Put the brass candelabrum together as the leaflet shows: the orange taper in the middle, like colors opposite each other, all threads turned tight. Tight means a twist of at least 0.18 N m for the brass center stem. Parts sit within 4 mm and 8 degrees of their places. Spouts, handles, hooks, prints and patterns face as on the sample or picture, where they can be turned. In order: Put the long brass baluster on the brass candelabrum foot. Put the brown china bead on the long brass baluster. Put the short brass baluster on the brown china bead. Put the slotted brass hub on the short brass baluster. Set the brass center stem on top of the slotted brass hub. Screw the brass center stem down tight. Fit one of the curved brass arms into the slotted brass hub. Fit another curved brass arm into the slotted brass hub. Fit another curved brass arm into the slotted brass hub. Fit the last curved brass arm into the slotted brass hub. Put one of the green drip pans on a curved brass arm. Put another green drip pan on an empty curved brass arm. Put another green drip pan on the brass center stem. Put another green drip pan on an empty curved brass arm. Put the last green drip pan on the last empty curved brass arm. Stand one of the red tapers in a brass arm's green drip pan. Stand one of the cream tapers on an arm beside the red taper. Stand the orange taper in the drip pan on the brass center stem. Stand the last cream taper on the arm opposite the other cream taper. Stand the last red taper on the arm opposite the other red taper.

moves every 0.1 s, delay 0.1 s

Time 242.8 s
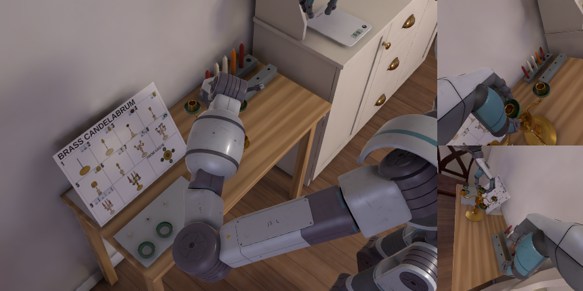C552 R584767598500600500401500485038t522529653i530587655m505587655e718707578 L498799514499600503544503410049t522477653i530408655m506408655e492765376

L500505499e499499498
L500504500
L500503500
hold
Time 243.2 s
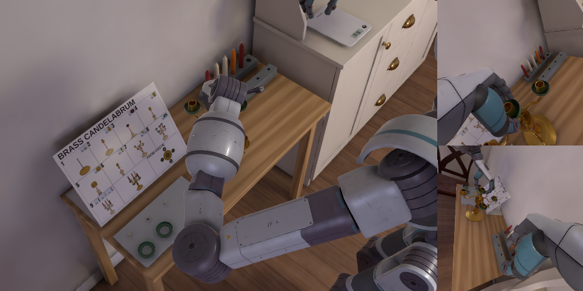C552 R584767598500600500401500485038t522529653i530587655m505587655e718708578 L498801513499600503544503410049t522477653i530408655m506408655e492766375

hold
Lt500496500
Lt500499500i500501500m500501500
Lt500501500i500499500m500499500
hold
Lt500501500i500499500m500498500
Lt500501500i500499500
Lt500503500i500497500m500497500
Lt500506500i500492500m500493500
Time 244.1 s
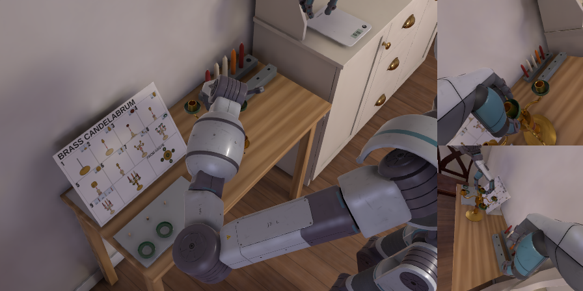C552 R584767598500600500401500485038t522529653i530587655m505587655e718707578 L498802514499600503544503410052t522479653i530407655m506406655e492766375

Lt500505500i500493500m500494500
hold
hold
hold
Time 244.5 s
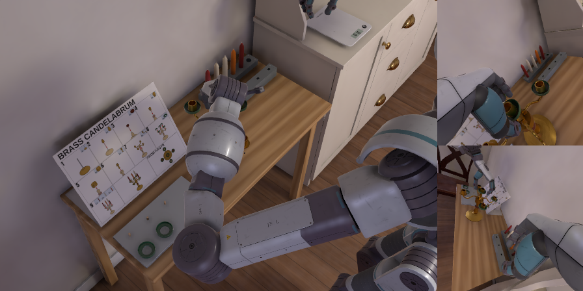C552 R584767598500600500401500485038t522529653i530587655m505587655e718707578 L498802514499600503544503410064t522484653i530400655m506400655e492766375

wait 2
L500491500t500502501i500498500m500498500
L499482499
L495481496t500501500
L490488492
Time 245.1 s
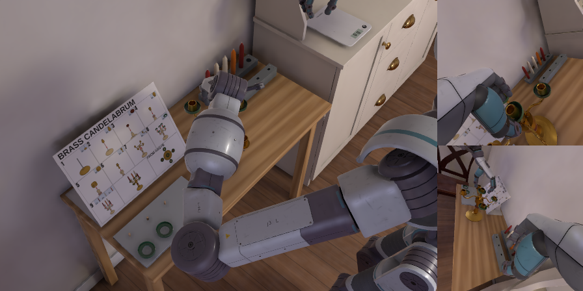C552 R584767598500600500401500485038t522529653i530587655m505587655e718707578 L498797513499600503544503410068t521486654i530398655m506398655e492764375

L480498485
L470507477500501500500
L466516470500502500500
L466519468500502499500e504488463
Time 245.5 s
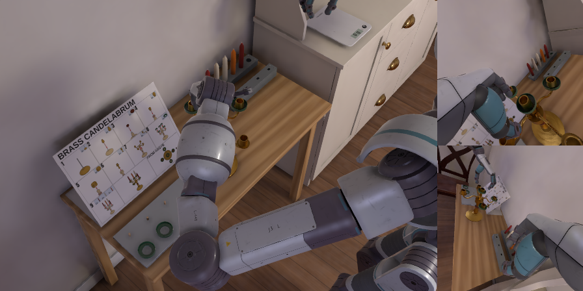C552 R584767598500600500401500485038t522529653i530587655m505587655e718707578 L488797505499600503543503410068t522486653i530398655m506398655e491761368

L468521466500502500500e505487464
L470522465500502500500e507488465
L473525464500502500500e508490466
L475524464500502500500e508489468
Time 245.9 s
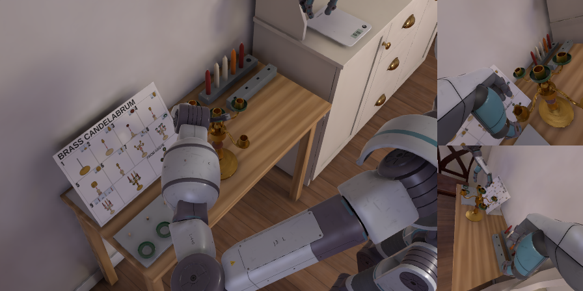C552 R584767598500600500401500485038t522529653i530587655m505587655e718707578 L474807490500600503540503408068t522486653i530398655m506398655e493756352

L478526463
L479527463500502500500
L482529462499502500500
L484530462499502500500
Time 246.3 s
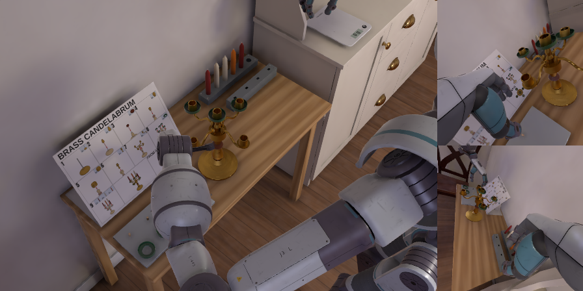C552 R584767598500600500401500485038t522529653i530587655m505587655e718707578 L465817476500600503537503407068t522486653i530398655m506398655e497751339

L486531463500502500500
L488533463500502500500
L491535464
L492536466499501500500
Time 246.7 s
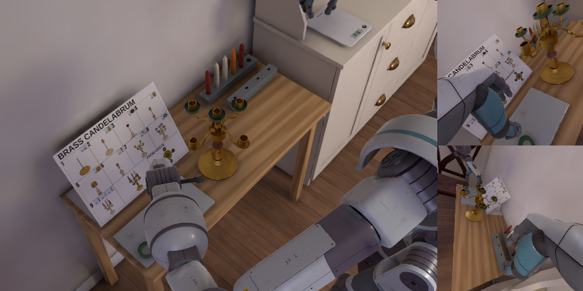C552 R584767598500600500401500485038t522529653i530587655m505587655e718707578 L459831459500600502534502406068t522486653i530398655m506398655e501748329

L495539471499502500500
L497539476
L499533486e502505500
L499522495
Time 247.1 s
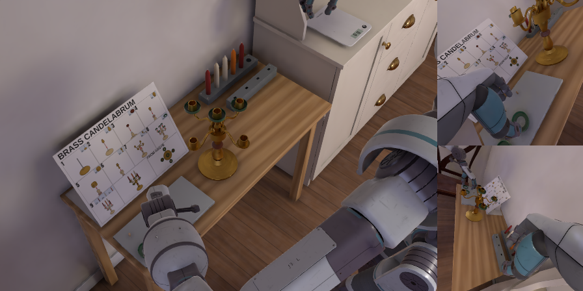C552 R584767598500600500401500485038t522529653i530587655m505587655e718707578 L457847446500600501532501405068t522486653i530398655m506398655e504748325

L500511499
L500504500
hold
hold
L500506498
